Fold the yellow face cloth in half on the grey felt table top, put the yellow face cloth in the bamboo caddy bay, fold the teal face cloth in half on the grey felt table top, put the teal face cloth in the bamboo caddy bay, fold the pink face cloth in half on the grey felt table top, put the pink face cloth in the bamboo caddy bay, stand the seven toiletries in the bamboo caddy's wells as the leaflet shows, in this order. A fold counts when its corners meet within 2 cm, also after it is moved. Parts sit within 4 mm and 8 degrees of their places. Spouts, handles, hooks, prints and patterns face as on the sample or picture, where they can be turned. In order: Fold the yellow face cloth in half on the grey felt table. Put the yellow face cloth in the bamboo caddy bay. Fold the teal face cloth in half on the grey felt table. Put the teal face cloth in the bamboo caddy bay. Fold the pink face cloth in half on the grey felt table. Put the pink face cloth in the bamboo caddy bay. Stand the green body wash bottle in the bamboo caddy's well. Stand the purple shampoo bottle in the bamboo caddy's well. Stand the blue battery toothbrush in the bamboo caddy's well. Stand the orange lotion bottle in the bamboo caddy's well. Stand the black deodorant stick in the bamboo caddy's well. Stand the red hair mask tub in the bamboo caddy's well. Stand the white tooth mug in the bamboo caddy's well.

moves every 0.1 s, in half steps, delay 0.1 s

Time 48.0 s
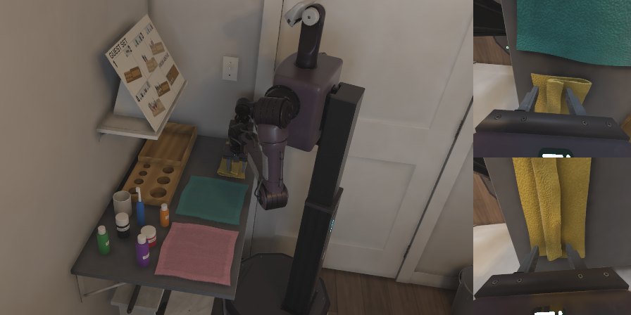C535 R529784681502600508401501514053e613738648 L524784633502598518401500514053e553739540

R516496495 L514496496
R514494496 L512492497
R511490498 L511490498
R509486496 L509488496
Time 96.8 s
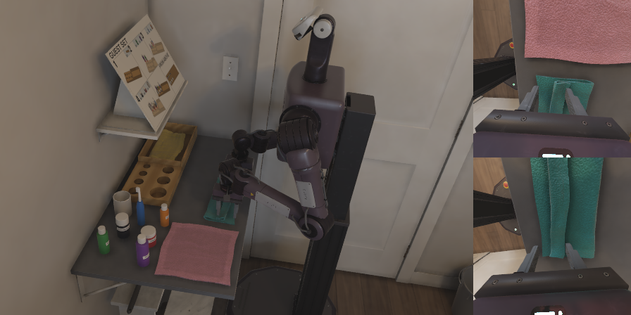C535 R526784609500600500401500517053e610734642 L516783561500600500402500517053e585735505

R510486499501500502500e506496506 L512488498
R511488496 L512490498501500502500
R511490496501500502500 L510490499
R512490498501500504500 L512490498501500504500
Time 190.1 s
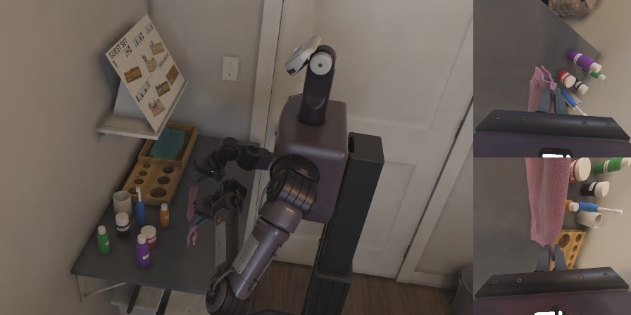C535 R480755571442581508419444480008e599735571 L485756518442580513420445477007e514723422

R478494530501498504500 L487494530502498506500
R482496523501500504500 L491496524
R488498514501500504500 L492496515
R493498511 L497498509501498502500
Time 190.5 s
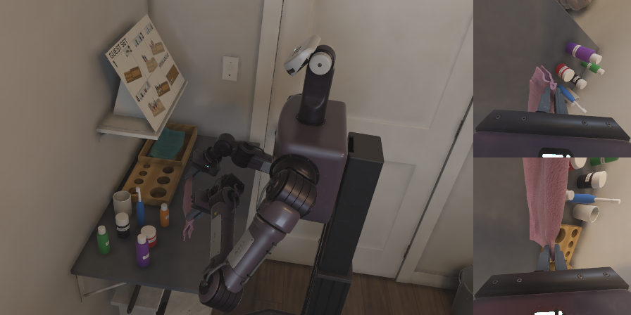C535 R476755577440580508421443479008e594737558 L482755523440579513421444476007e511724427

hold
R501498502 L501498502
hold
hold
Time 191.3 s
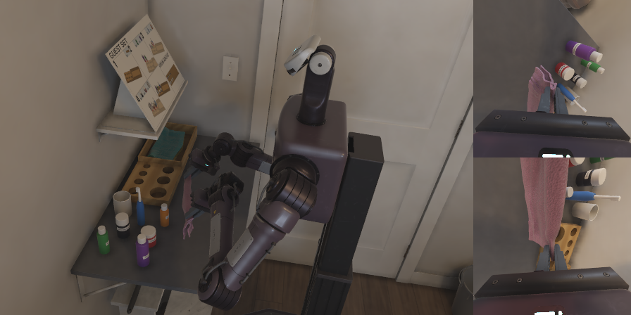C535 R475755578440580508421443479008e593737557 L482755524440579513421444475007e510724428

hold
B501497499
B503489495
B505479491
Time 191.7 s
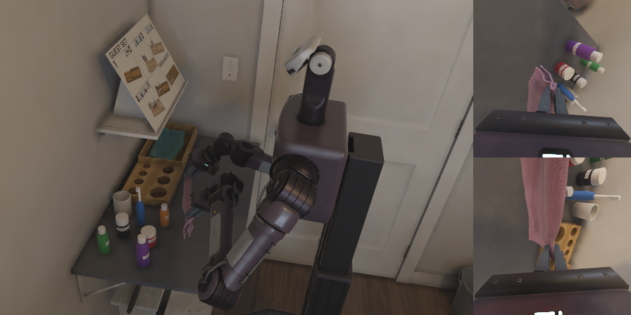C535 R475754579440580509421443479008e594737559 L482755525440579514421444475007e510724431

B507469487
B510461483
B511454480
B512448478
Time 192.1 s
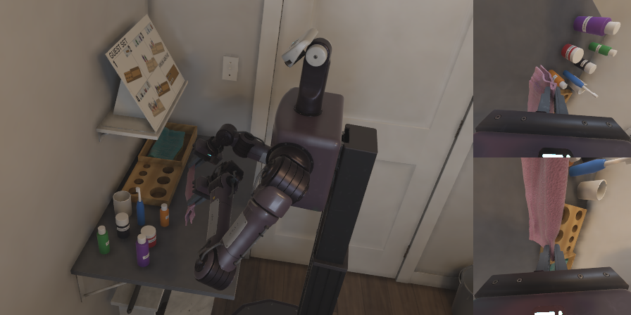C535 R479755602441580512420443483008e595737574 L482755548440579516420444479007e506724451

B513443476
B515440474
B515438473
B514438473
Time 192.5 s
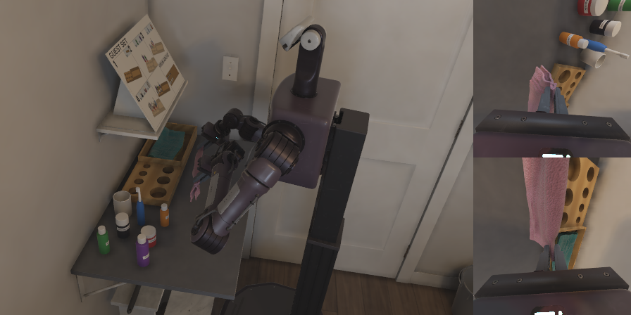C535 R486755636442580517419443490008e601737600 L485755583442579521419444485007e501724484

B514440474
B513443476
L503498496500502500500 B512448478
L502498495 B511454480
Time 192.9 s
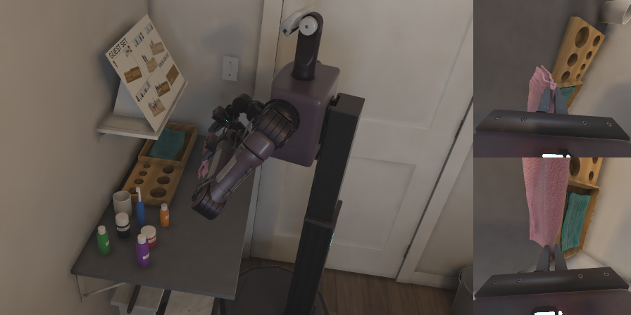C535 R496755670443580521418443496008e608737624 L491755616443579525418443492007e499724516

B510461483
B508469487
B505478490
B503488494
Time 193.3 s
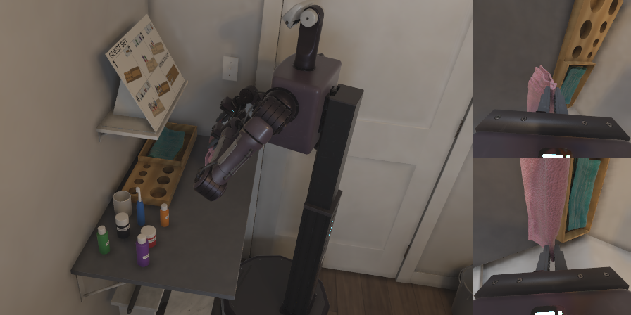C535 R503755688444580523418442499008e612737638 L495755635445579528418444496007e499724534

hold
hold
hold
hold
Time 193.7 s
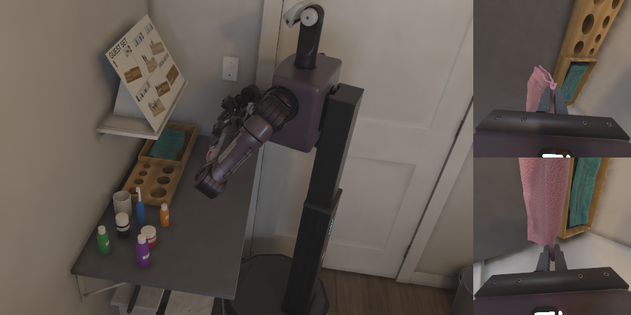C535 R503755688444579524418443499008e612737639 L495755635445579528417444496007e499724535

hold
hold
hold
hold
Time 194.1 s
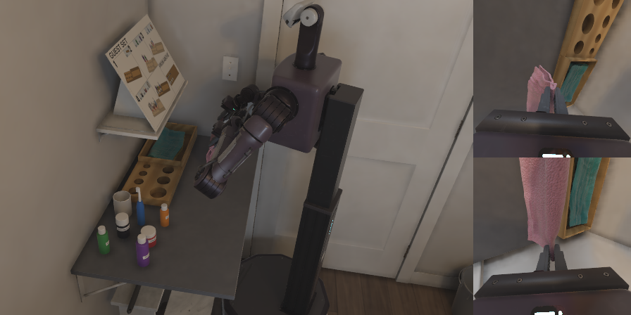C535 R503755689444579523418443500008e612737638 L496755635445579528418444496007e499724535

hold
hold
hold
hold
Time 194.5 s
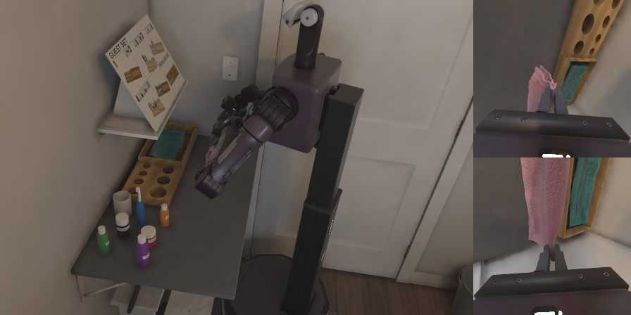C535 R503755689444579523418443500008e612737638 L496755635445579528418444496007e499724535

hold
hold
hold
hold
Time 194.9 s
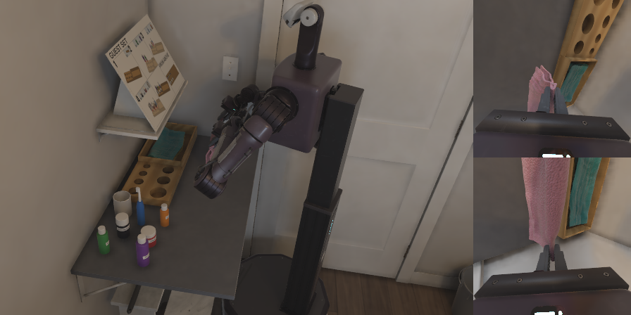C535 R503755689444579523418443500008e612737639 L496755635445579528418444496007e499724535

hold
hold
R496496500 L496496500
R488492503501500502500 L488492503499500503500
R480490506500500504500 L480490506500500504500
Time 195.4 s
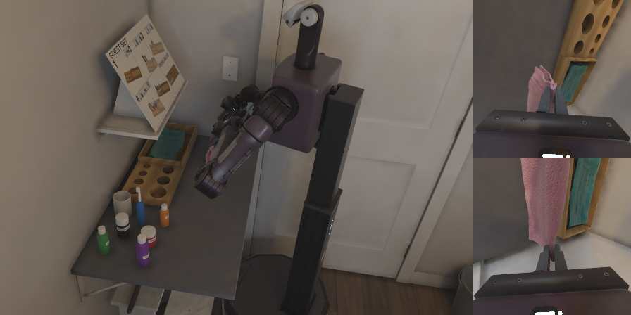C535 R502754689444579524418442499008e611737640 L495754636445578528418443496007e499724535

R472486508502498506500 L474486507500500507500
R465484508503498508500 L467484507500498507500
R460482509503500508500 L462484508500498507500
R460484509502500506500 L460484509501498509500
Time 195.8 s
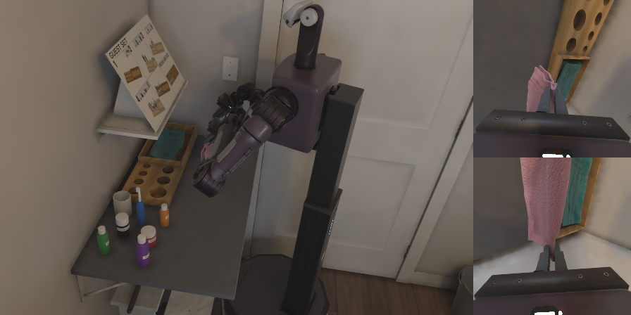C535 R495752691440576524421439498008e604739641 L488752637441576527420440495007e498723537

R462486511502498506500 L460486509501498509500
R460488509502498506500 L459488507500498507500
R458490505502498506500 L459488507500500507500
R458492505503498508500 L459492507500500507500
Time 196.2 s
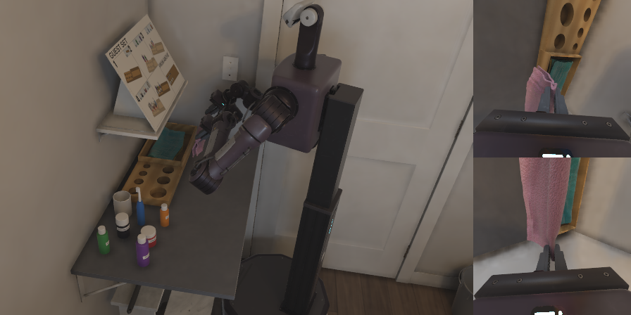C535 R486749693437574524424436496008e596740643 L478749640437573527424436493007e495721538

R458494505500500507500 L458494505500498507500
R458494505500500507500 L457494504500498507500
R456494505502498506500 L456496505497500507500
R456496505502498506500 L456496505497500507500
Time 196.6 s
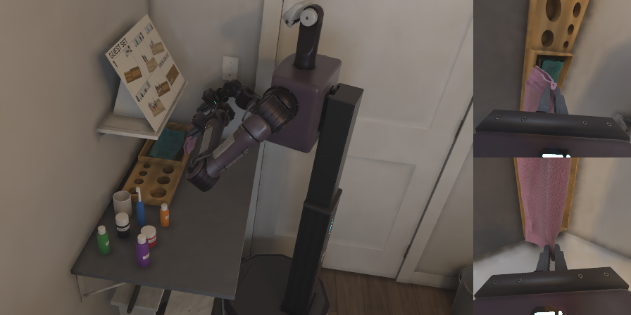C535 R476748695433570524427432495008e588740645 L469748641433570526427432493007e492719539

R458498505 L458496505499498506500
R462498503500500504500 L460498504498498504500
R463500505499500503500 L462502503497500502500
R466514503498500497500 L466514503496502498500
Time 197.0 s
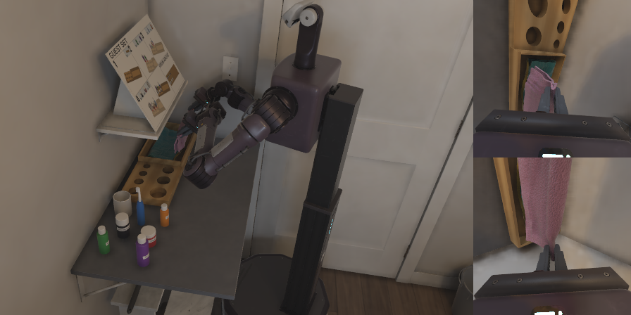C535 R466748696431568524429430495008e581739647 L459748643431569524428430494007e491718540

R471528502496502491500 L471528502495502492500
R484538501496504486500 L484538501494504487500
R496542500494504483500 L496542500495504484500
R500542500494504483500 L500542500495504484500
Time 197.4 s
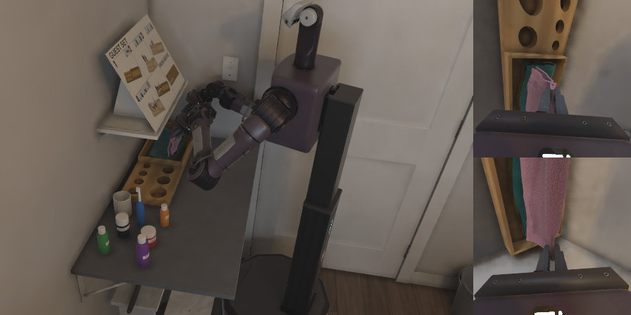C535 R460755697438575523423436498008e575738652 L453755643437575522423436498007e497724543

R496538500496502486500 L496540500495504484500
R484536501495502489500 L486538500496502486500
R475534502495502489500 L477534501495502489500
R471532502496502491500 L471532502496502491500
